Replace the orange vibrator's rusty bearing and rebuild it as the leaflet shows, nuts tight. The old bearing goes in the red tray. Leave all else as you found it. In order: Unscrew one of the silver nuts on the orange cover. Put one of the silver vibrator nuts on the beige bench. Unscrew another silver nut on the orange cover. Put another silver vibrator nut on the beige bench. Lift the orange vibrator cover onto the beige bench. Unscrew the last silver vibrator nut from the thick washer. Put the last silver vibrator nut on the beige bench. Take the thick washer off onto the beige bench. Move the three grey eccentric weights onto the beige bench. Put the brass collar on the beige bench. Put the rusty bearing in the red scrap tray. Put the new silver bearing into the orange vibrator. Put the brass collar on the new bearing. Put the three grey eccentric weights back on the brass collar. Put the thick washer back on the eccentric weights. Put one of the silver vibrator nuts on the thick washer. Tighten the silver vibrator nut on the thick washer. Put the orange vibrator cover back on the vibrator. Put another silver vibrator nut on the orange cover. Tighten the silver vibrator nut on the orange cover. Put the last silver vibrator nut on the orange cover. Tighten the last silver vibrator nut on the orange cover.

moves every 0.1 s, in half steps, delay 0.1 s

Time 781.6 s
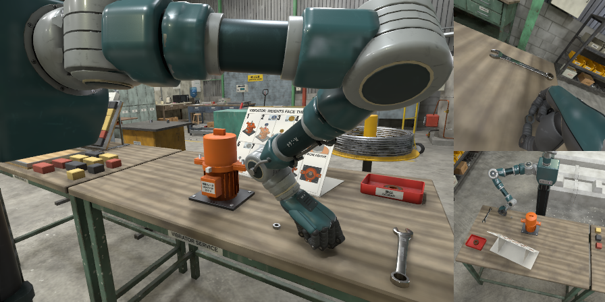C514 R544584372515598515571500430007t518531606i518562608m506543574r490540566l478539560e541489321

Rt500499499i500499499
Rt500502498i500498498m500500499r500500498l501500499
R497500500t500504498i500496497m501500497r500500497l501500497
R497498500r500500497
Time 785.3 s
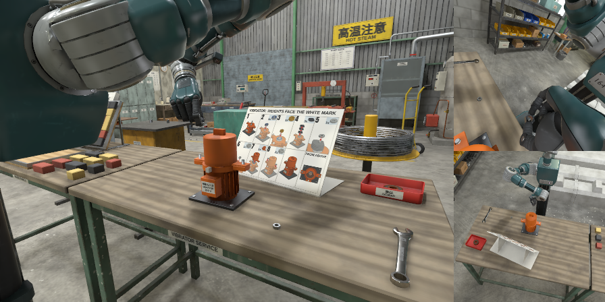C514 R478519415521598499496500400005t518532606i518560608m506545563r490543556l478542551e517447386

R481452592500526500500e451494544
R481468592500524500500
R483502585502522499500
R485540573502520499500
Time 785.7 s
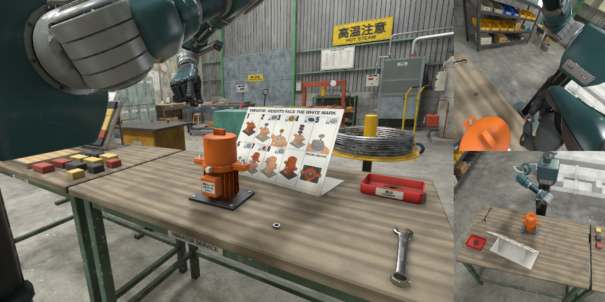C514 R475509435520598494477499403005t518532606i518560608m506545563r490543556l478542551e506444396

R489574556502518499500
R492596540502516499500
R494608524502514499500
R495608512502512499500
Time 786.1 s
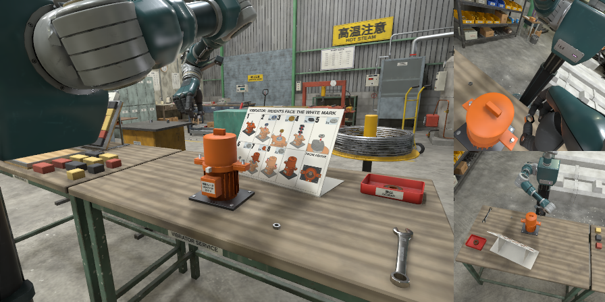C514 R473522448520598492463499407005t518532606i518560608m506545563r490543556l478542551e499455405

R497598505
R498584501
R497562500501500502500
R497538500
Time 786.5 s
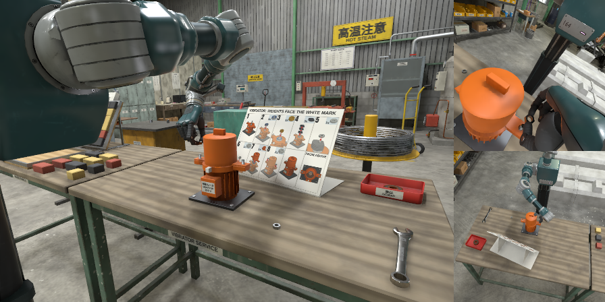C514 R472543450520598491458500409005t518532606i518560608m506545563r490543556l478542551e498468409

R499516498
hold
hold
hold
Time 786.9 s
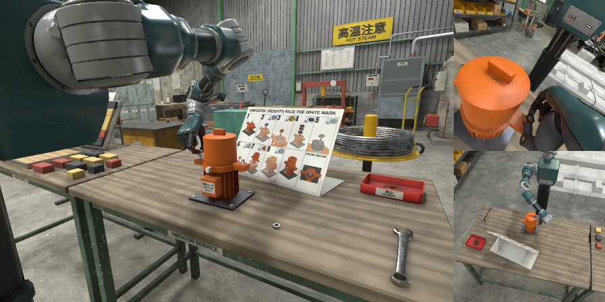C514 R472548450519598491458500409005t518532606i518560608m506545563r490543556l478542551e498471410

R496502501
R496506501
R494506500
R496504498
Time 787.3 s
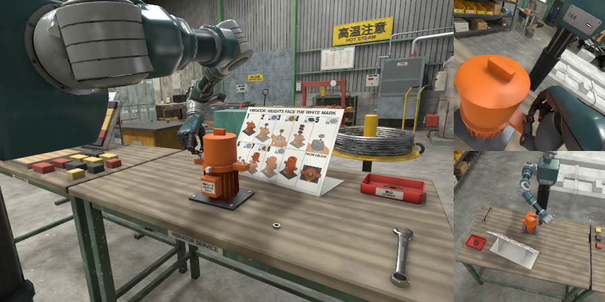C514 R472549451519598491458500409005t518532606i518560608m506545563r490543556l478542551e498472410

R497504497
R499506498
R499506498
hold
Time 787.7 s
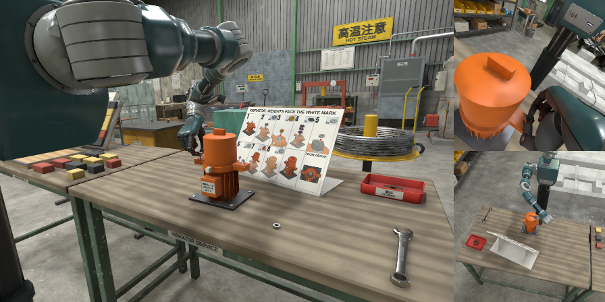C514 R472550450519598491458500409005t518532606i518560608m506545563r490543556l478542551e498472410

R499502498
hold
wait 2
R496502498
R496504498
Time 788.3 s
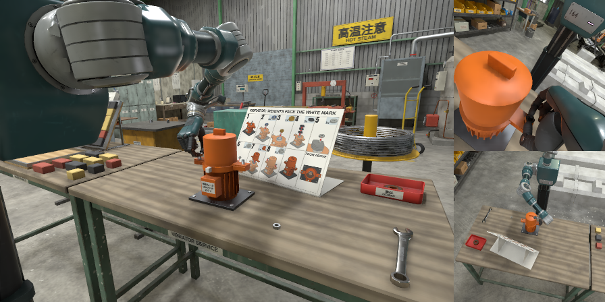C514 R472550450519598491458500409005t518532606i518560608m506545563r490543556l478542551e498473410

R497506500
R499506498t501502499i501496498
Rt500501500i500499500
Rt500499500i500501500
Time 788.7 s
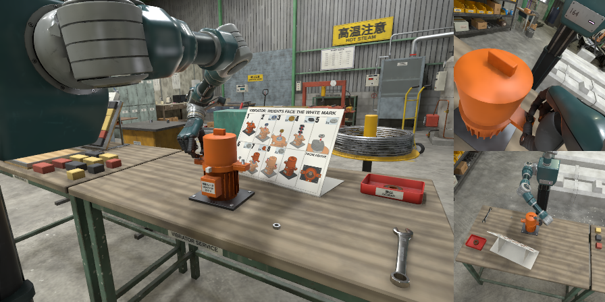C514 R472552451519598491458500409005t518532606i518560608m506545563r490543556l478542551e498474411

Ri500502500
Rt500498500i500502500
Rt500497500i500503500
Rt499494500i499506500m500500502r500499501l500499501
R497500500m500499505r500500503l500498504
Rt499498500m500498507r500499504l500499503
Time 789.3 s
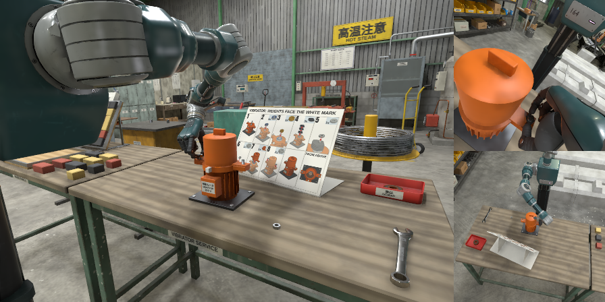C514 R472552450519598491458500409012t518528606i518565608m506545563r490543556l478541552e498474411

Rm500499507r500497504l501498503
Rm500500506r500498505l501498503
Rr500500504
Rr500501503
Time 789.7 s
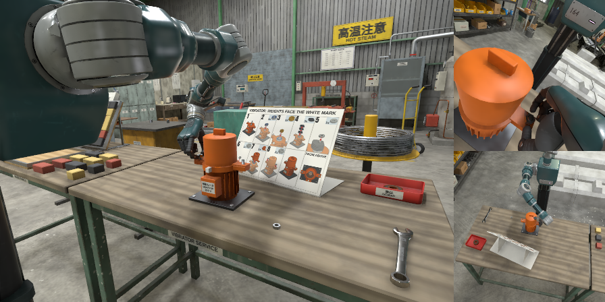C514 R472552451519598491458500409015t517526606i517568608m506543572r490540562l479538556e497474411

Rr500500502l500500501
Rr500500502
Rl501501501
R492498499r500500501e497508503
R484498503502500499500l500501501e497516503
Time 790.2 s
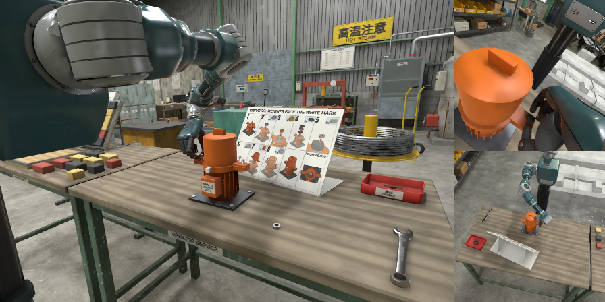C514 R472552451519598491458500409015t517526606i517568608m506544574r490541566l479538558e497474411

R481498505e494520505
R484498503l500500501e494516505
R484498490
R488498473
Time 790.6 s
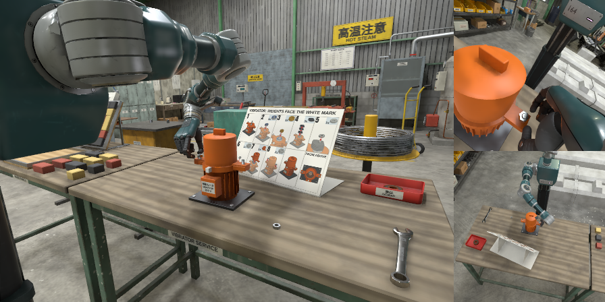C514 R469552451519598492458500409015t517526606i517568608m506544574r490541566l479539559e497477411

R516498469
R545498476
R554500502t505501500
R546502530
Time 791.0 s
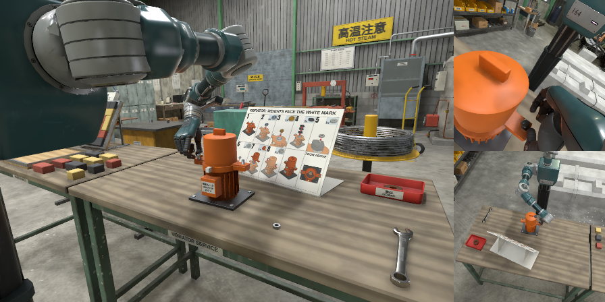C514 R471551448519598493459501409016t508525607i517568608m506544574r490541566l479539560e502475409

R498502538t507501499
R456500529t501500500e458530525
R442500494t499500500e491520505
R458502465e521502488
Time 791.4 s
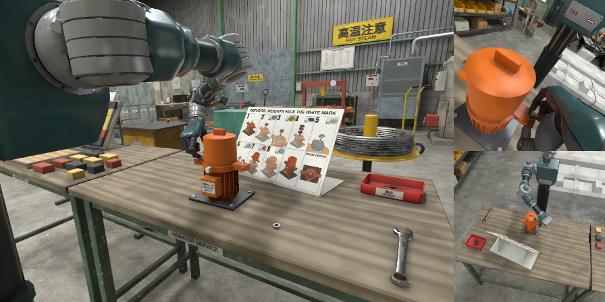C514 R472551453519598492458500409016t518526607i517570609m506544574r490541566l479539560e497479411

R505500454e543486474
R544498466e543492474
R552500500e514502491
R543502529t508502499e482514510
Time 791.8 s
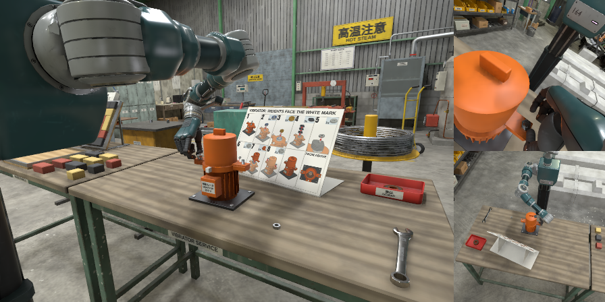C514 R472551448519598492459501409017t510524608i517568608m506544574r490541566l479539560e503478408

R496500539t506502499
R456500529t502500500
R445500494t500499500e488510507
R459500464e522504489
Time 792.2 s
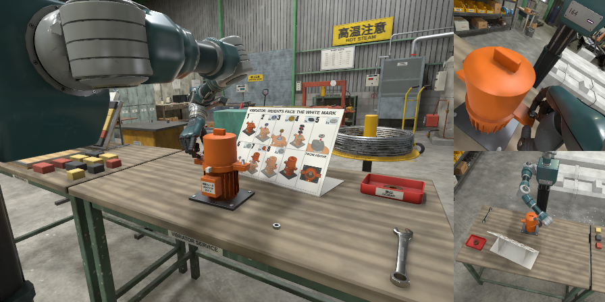C514 R471552453519598492458500409016t518526607i517570609m506544574r490541566l479539560e498480411

R507500452t499500500
R543498467
R552500500
R543504529t510501500
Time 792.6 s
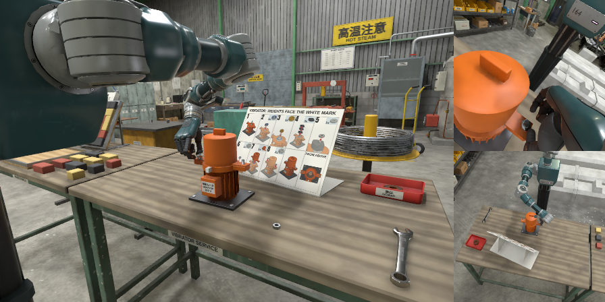C514 R472551448519598493459501409017t510524607i517568608m506544574r490541566l479539560e503479408

R496502539t506502499
R455498530t501501500
R445498494t499500500
R459500464
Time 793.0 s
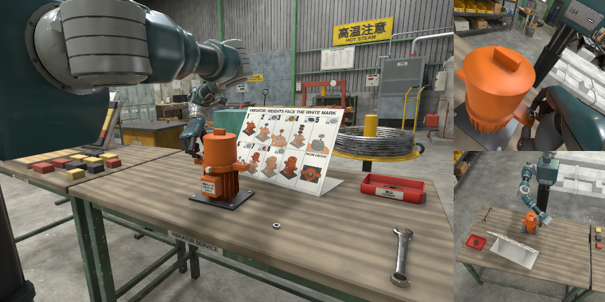C514 R471552453519598492458500409016t518526607i517570609m506544574r490541566l479539560e498482410

R507500452
R543498467
R552500500
R543502529t510501500
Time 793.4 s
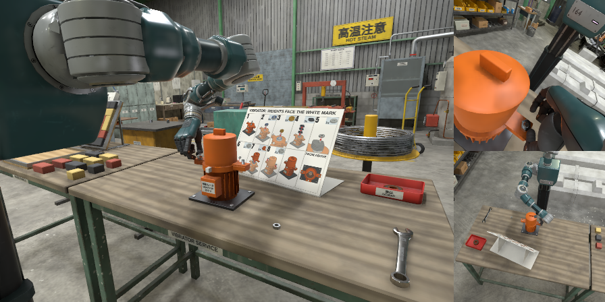C514 R472551448519598493459501409017t510524608i517568608m506544574r490541566l479539560e503480408

R496500539t506502499
R455500530t501501500
R445500494
R459500464
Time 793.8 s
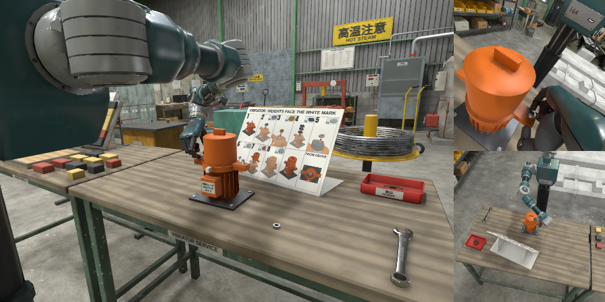C514 R471552453519598492458500409016t518526607i517570609m506544574r490541566l479539560e498482410

R505500454
R543498467
R552500500
R546504530t508502499
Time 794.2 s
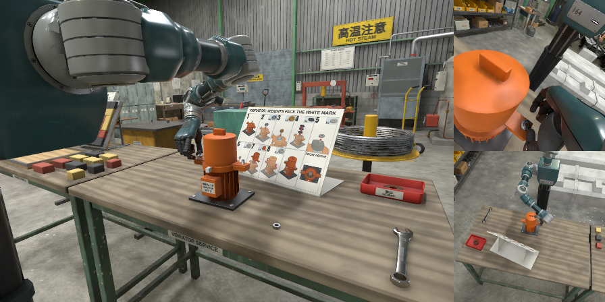C514 R472551448520598492459501409017t510524608i517568608m506544574r490541566l479539560e503480408

R496502539t505502499
R455498530t501500500
R444498492
R459500464e516486491
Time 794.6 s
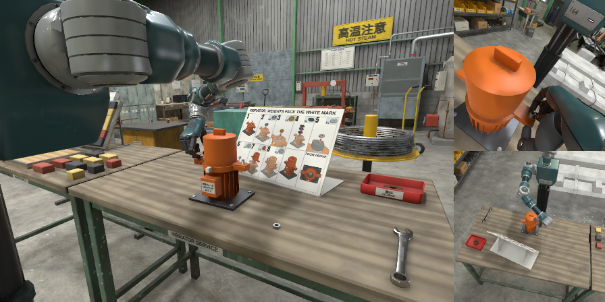C514 R471552453519598492458500409016t518526607i517570609m506544574r490541566l479539560e498482410

R505500454
R543498467
R552502500
R544504528t508502499
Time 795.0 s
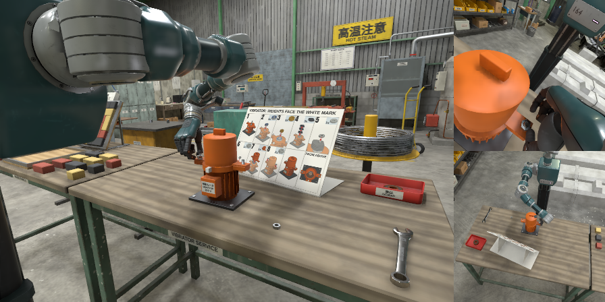C514 R472552448520598492459501409017t511524608i517568608m506544574r490541566l479539560e503479408

R496500539t504502499
R455498530t501500500
R442500494
R458500465
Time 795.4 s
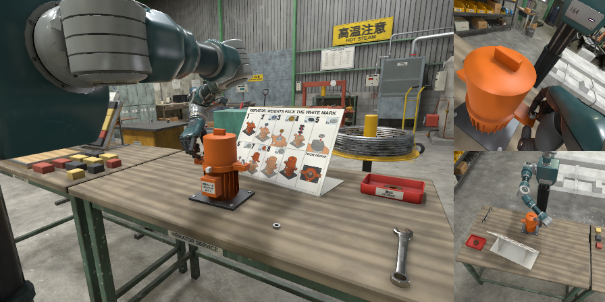C514 R472552453519598492458500409016t518526607i517571609m506544574r490541566l479539560e498482410

R507500452
R544498466
R552500500
R546504530t508502499
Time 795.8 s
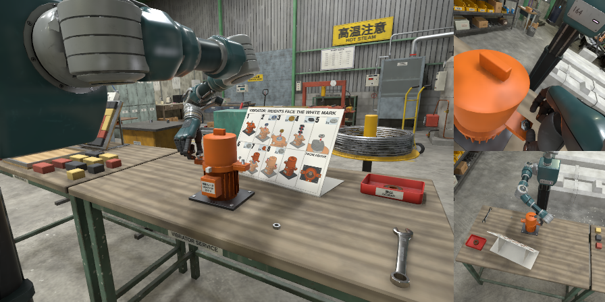C514 R472552448519598493460501409017t510524608i517568608m506544574r490541566l479539560e503480408

R498502538t505502499
R456500532t501501500
R448500507
R467500489t499500500
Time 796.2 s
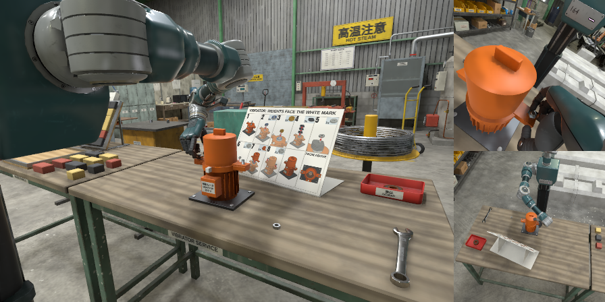C514 R472552454519598492458500409016t518526607i517571609m506544574r490541566l479539560e498482410

R500500479i500498499
R522498479
R518498487
hold
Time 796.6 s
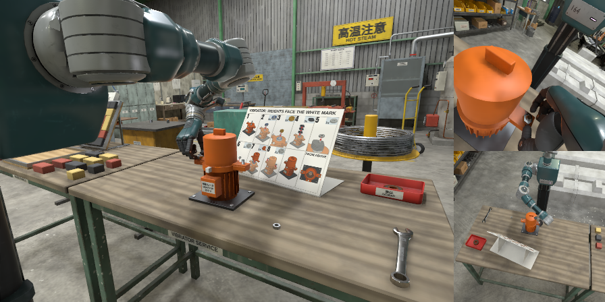C514 R472552450519598492458501409014t517526606i517568607m506544574r490541566l479539560e500481409

hold
hold
hold
R490500501
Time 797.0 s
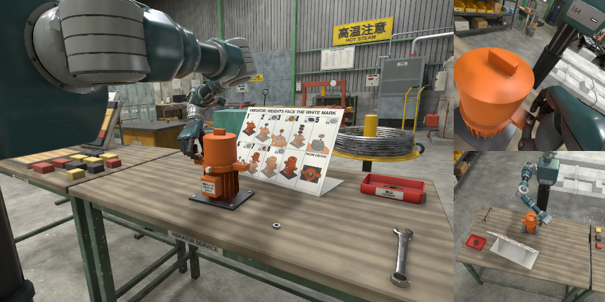C514 R472552450519598492458500409014t517526606i517568607m506544574r490541566l479539560e501481409

R483500504
R480498507
R480498504
R481498490
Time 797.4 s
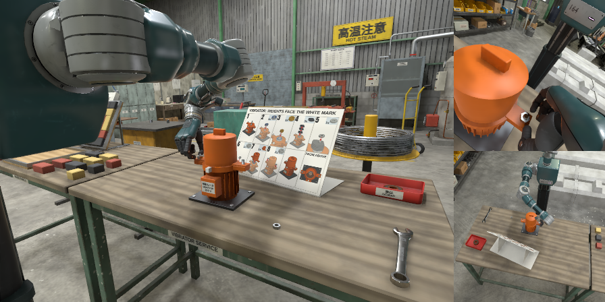C514 R469552452519598492458500409014t517526606i517568607m506544574r490541566l479539560e499482410

R489500475
R518498469
R545498476
R552502503
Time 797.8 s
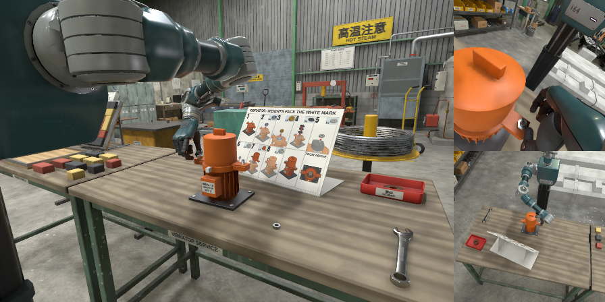C514 R469552448519598493459501409015t510525607i517568607m506544574r490541566l479539560e502481409

R544502531t508501499
R498500538t506501499
R455500527t502500500
R442502494t500500501i499500500
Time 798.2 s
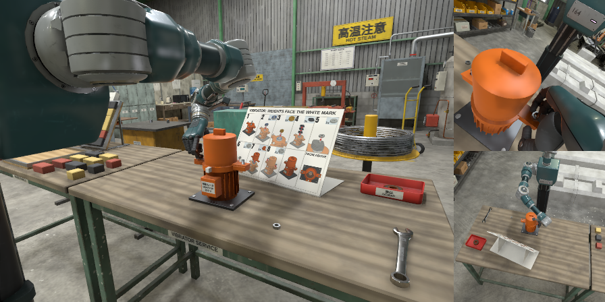C514 R475552453519598491458500409016t518526606i518570608m506544574r490541566l479539560e500482409

R458500465t499500500i499497499
R507498455i500499500
R544498466
R552500500
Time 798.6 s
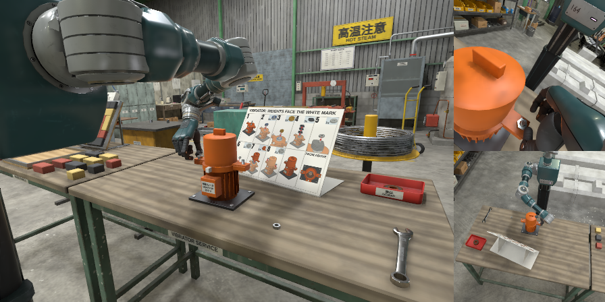C514 R469552448519598493459501409016t511525606i517568608m506544574r490541566l479539560e502481409

R544504531t507501500
R501504538t507501499
R456500529t502500500
R442498494
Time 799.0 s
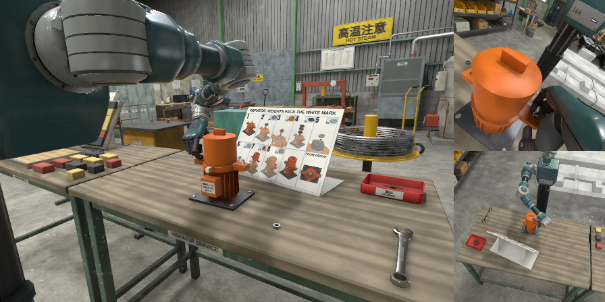C514 R475553453519598491458500409016t517526606i518571608m506544574r490541566l479539560e500483409

R453500466
R504500455
R544498466
R554500502
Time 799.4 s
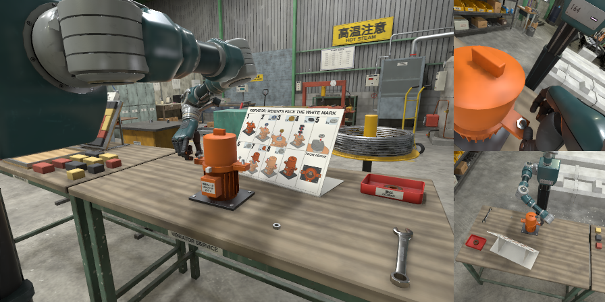C514 R469552448519598493459501409015t511525606i517568608m506544574r490541566l479539560e502482409

R547502531t507501500
R502502537t508501500
R455500527t502500500
R442498494t501500500
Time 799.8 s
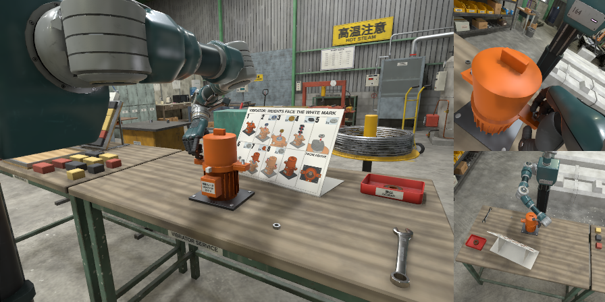C514 R475553453519598491458500409016t518526606i518571608m506544574r490541566l479539560e500483409

R456500466t499500500
R505500454
R543498464
R545500488
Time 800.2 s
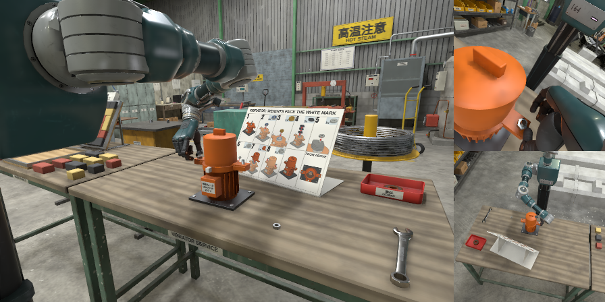C514 R469552448519598493459501409018t511523607i517568608m506544574r490541566l479539560e502482408

R531502506t508504499
R502502514t506504498
R479500515t502501499
R476500509t500499500
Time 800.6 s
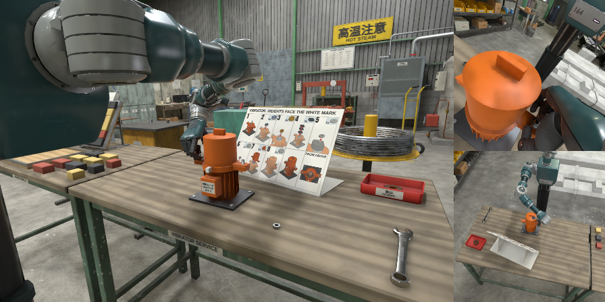C514 R474553449519598492458500409014t518527606i517568608m506544574r490541566l479539560e503482407

hold
R497498500
hold
hold
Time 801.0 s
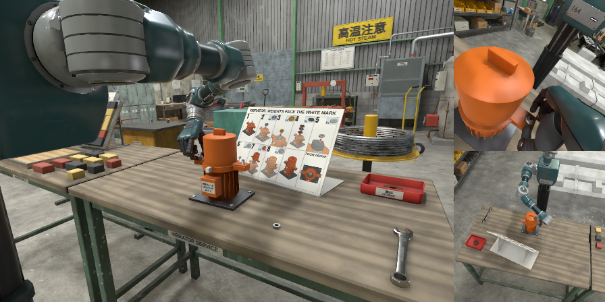C514 R472553450519598492458500409015t518526606i517568608m506544574r490541566l479539560e501483409

R499500498500494500500
R499500498500488500500
R496498498500478500500
R496498498500470500500
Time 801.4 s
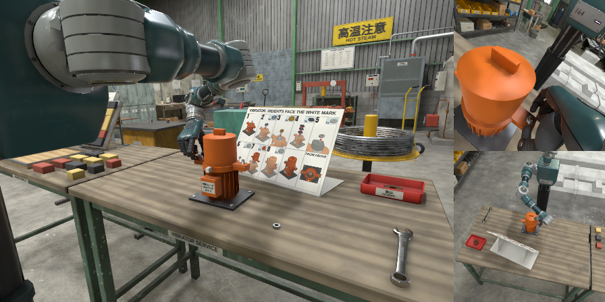C514 R472553450519598493464500407015t518526606i517568608m506544574r490541566l479539560e501483409

R497500497500468500500
R499500498502468499500
R499500498502466499500
R499500498500468500500
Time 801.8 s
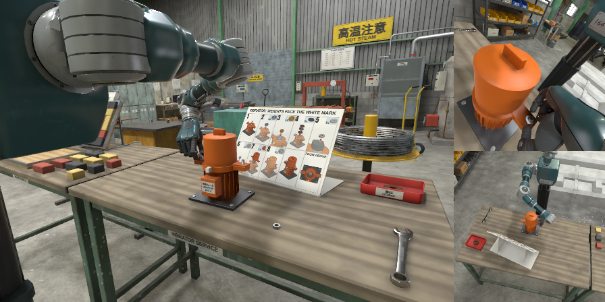C514 R472553451521598498487501401015t518526606i517568608m506544574r490541566l479539560e499481410

R499500498499474498500
R499498498499482498500
hold
hold
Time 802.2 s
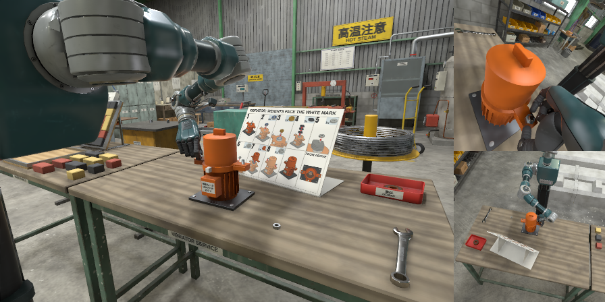C514 R472553451521598501504500400015t518526606i517568608m506544574r490541566l479539560e498480411

hold
Rt500505500i501495500
hold
Ri501495500
Rt500502500i500495500
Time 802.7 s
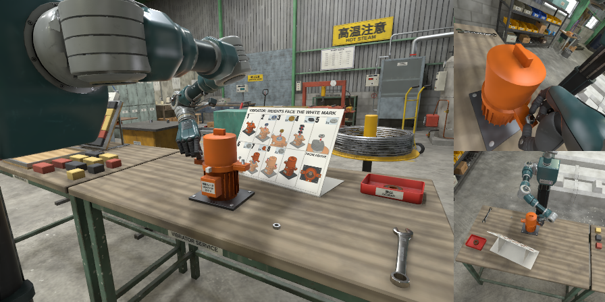C514 R472553451521598501504500400009t518530606i518564608m506544574r490541566l479539560e498480411

Ri500495500
Rt500502500i500495500
Rt500501499i501497498
Rt501508495i502491494m500500498r500500497l500501498
Rt502515492i503486490m500500497l501500497
Rt502515492i503484490m500500497r500500497l501500497
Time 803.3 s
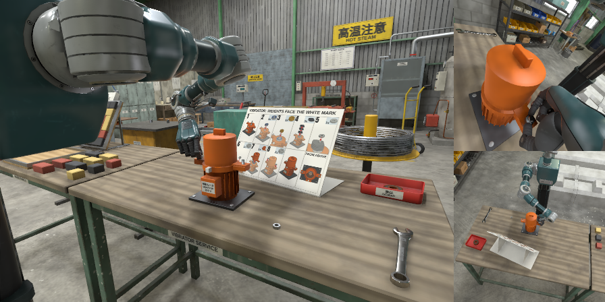C514 R472553450521598501504500400005t518531606i518560608m507544573r490541565l479539559e498480411

R499500498500508500500t502517491i503482489m500500497r500500497l501501497
R499500498500522500500m500500497r500500497l501500498
R497500500500532500500m500500497r500500497l500500498
R497500500500536500500t501517491m500500497r500500497l500500498
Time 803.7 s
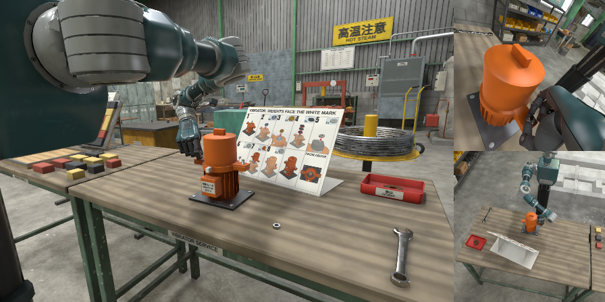C514 R472553450521598499497500400004t518532606i518560608m507544569r490541561l479540555e498480411

R497500500502538499500
R497500500502538499500m500500497r500501497l500501498
R497500500501530502500
hold
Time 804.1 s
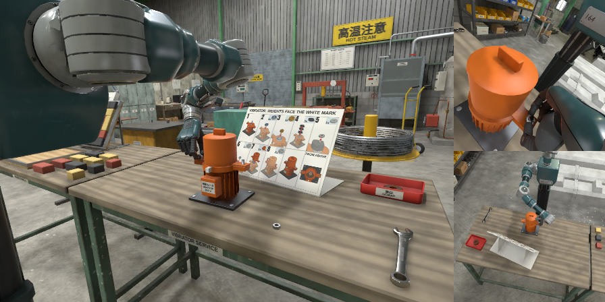C514 R472552450521598494471500404005t516532606i518560609m507544566r490541558l479540553e500482410

R496502498500504500500m500501498r499501499l500501499
hold
hold
R497500500
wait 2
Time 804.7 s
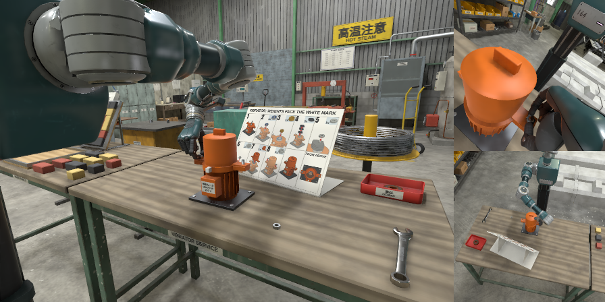C514 R473552450520598493465500406005t516533606i518561609m507545563r490542556l478541551e501483409

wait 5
Rt504512494i503486492r500501499
Rt501504498i501496498r500501500
Rt500499500i500501500r500499500
Rt499498500i499502500r500499500
Rt499497500i499502500
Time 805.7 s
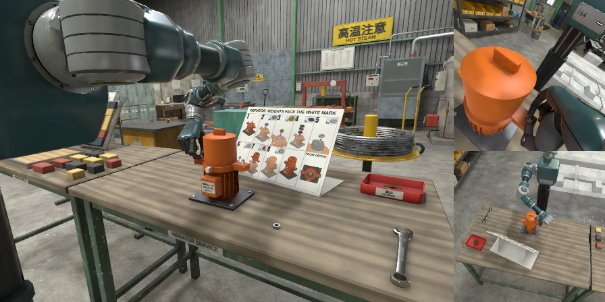C514 R472552451520598493465500406006t516532606i518561609m507545563r490542556l478541551e501483409

Rt500497500i499503500
Rt500494500i499507499m500499502r500500502l500499501
Rt501496500i499505499m500499506l500499503
Rm500498507r500499506l500499503
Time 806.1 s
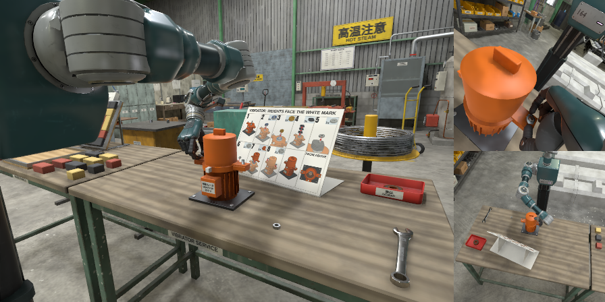C514 R472552451520598493465500406014t516527606i517567608m507544564r490541557l478541552e501483409

Rt501500500m500499507r500499504l501499506
R499496498m500500505l501499504
R496486498m500501504r500500502l501499504
R496470498r500500502l500500502
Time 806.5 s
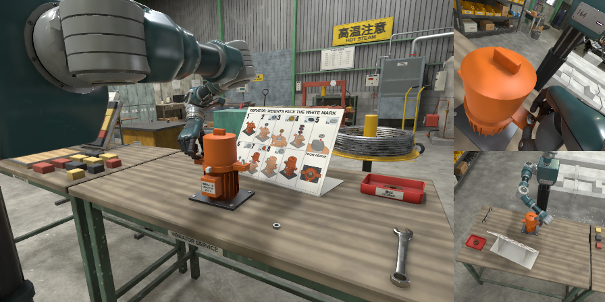C514 R473552451520598493465500406015t517526606i517568608m507543573r490540562l479539557e501483409

R496444495r500500502
R497420490500498500500r500500502l500500501
R495406475500490500500r500500502e514430486
R495412457500484500500e520424478
